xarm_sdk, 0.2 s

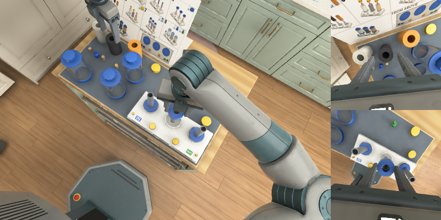R 548 -91 184, 0 0 -100, 33 -94 0, 56. L 693 317 128, 0 0 -100, -18 -98 0, 75. Base. Camera 350 -139 785, 28 13 -95, 55 -83 5
right.set_servo_cartesian([548.5, -91.5, 183.6, 180.0, 0.0, 19.5])
right.set_gripper_position(370)
left.set_servo_cartesian([692.5, 316.7, 128.2, 179.9, 0.0, -10.1])
left.set_gripper_position(495)
base.move(0.0, 0.0, 0.0)

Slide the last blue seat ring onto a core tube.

right.set_servo_cartesian([548.4, -91.6, 142.9, 180.0, 0.0, 19.5])
right.set_gripper_position(304)
left.set_servo_cartesian([693.6, 317.5, 114.1, 179.9, 0.0, -10.1])
